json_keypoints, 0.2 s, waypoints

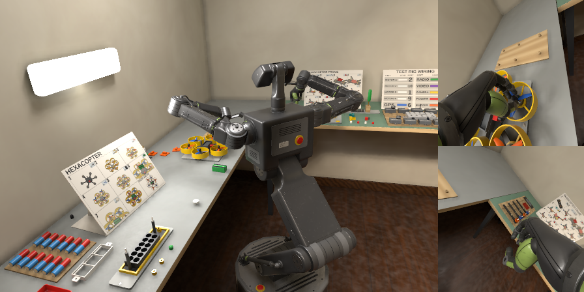R 399 -394 1009, 1 0 -100, 94 -34 1, 11, tips 17 29 106, 18 65 108, 6 44 74, -10 40 66, -21 39 59. L 456 74 886, 6 -2 -100, -98 19 -6, 12, tips 17 -33 124, 25 -61 126, 6 -59 125, -10 -42 56, -22 -42 51. Base. Camera -1120 821 1590, 84 -38 -39, -44 -90 -8
{"right": {"points": [398.2, -394.6, 1128.7, 385.0, -388.9, 1008.6, 413.8, -399.3, 1008.9], "thumb": [17.4, 28.9, 106.4], "index": [17.7, 65.1, 107.8], "middle": [5.8, 43.9, 73.8], "ring": [-9.7, 40.0, 66.0], "little": [-21.2, 38.7, 59.2]}, "left": {"points": [448.8, 76.5, 1006.0, 440.1, 77.1, 885.2, 471.6, 70.9, 887.2], "thumb": [17.1, -33.0, 123.9], "index": [24.8, -61.4, 126.1], "middle": [5.6, -59.0, 124.8], "ring": [-9.8, -41.7, 56.5], "little": [-22.1, -41.8, 51.3]}, "base": [0.0, 0.0, 0.000]}

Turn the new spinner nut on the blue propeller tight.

{"right": {"points": [398.1, -394.9, 1128.7, 385.0, -389.1, 1008.6, 413.7, -399.5, 1008.8], "thumb": [17.4, 28.7, 106.5], "index": [17.1, 64.6, 107.6], "middle": [5.7, 43.9, 73.2], "ring": [-9.7, 39.9, 65.7], "little": [-21.0, 38.7, 59.3]}, "left": {"points": [448.6, 74.9, 1008.1, 435.4, 75.3, 887.1, 476.0, 71.3, 889.5], "thumb": [16.7, -29.0, 124.1], "index": [23.9, -65.7, 125.4], "middle": [5.5, -64.0, 124.8], "ring": [-9.8, -40.6, 61.5], "little": [-21.1, -39.8, 57.3]}}
